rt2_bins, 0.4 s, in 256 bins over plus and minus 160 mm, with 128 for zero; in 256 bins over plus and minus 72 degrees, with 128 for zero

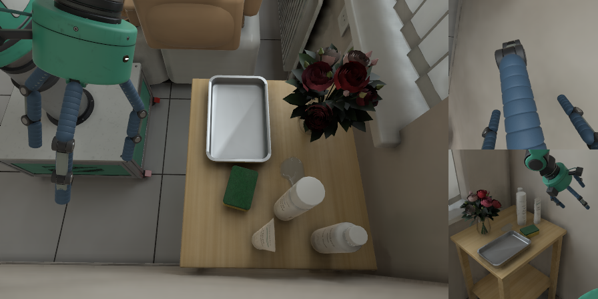R 448 -478 291, -28 -62 -73, 91 -41 0, 127. Camera 646 -593 655, 1 37 -93, 100 1 2

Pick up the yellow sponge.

0 174 142 97 128 85 88 28
